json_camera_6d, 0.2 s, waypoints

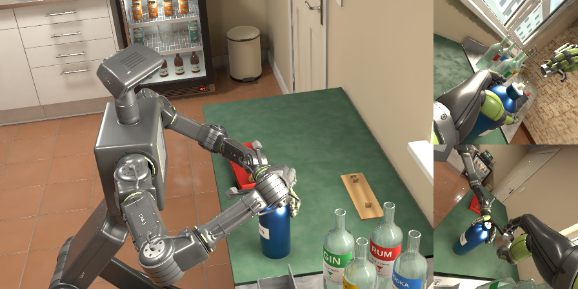R 167 134 1594, 27 57 77, 4 -81 58, 37, tips 15 20 124, 24 72 125, 6 73 125, -10 43 56, -22 41 51. L 170 182 1756, -27 64 -72, -95 -8 29, 87, tips 15 3 124, 21 -100 125, 4 -99 125, -12 -100 121, -27 -97 106. Base. Camera 1277, -9 -84 -53
{"right": {"position": [0.167, 0.134, 1.594], "rotation": [-0.963, 0.123, 0.242, 0.043, -0.811, 0.584], "gripper": 0.037, "thumb": [0.015, 0.020, 0.124], "index": [0.024, 0.072, 0.125], "middle": [0.006, 0.073, 0.125], "ring": [-0.010, 0.043, 0.056], "little": [-0.022, 0.041, 0.051]}, "left": {"position": [0.170, 0.182, 1.756], "rotation": [-0.123, -0.767, -0.630, -0.955, -0.082, 0.286], "gripper": 0.087, "thumb": [0.015, 0.003, 0.124], "index": [0.021, -0.100, 0.125], "middle": [0.004, -0.099, 0.125], "ring": [-0.012, -0.100, 0.121], "little": [-0.027, -0.097, 0.106]}, "base": [0.000, 0.000, 0.000]}

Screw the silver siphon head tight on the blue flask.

{"right": {"position": [0.169, 0.126, 1.618], "rotation": [-0.973, 0.197, 0.123, -0.070, -0.754, 0.653], "gripper": 0.022, "thumb": [0.017, 0.046, 0.118], "index": [0.022, 0.058, 0.122], "middle": [0.006, 0.061, 0.122], "ring": [-0.010, 0.044, 0.055], "little": [-0.021, 0.041, 0.052]}, "left": {"position": [0.169, 0.183, 1.757], "rotation": [-0.121, -0.766, -0.631, -0.955, -0.085, 0.285], "gripper": 0.080, "thumb": [0.015, 0.002, 0.124], "index": [0.021, -0.095, 0.125], "middle": [0.004, -0.093, 0.125], "ring": [-0.012, -0.094, 0.121], "little": [-0.028, -0.098, 0.106]}, "base": [0.000, 0.000, 0.000]}
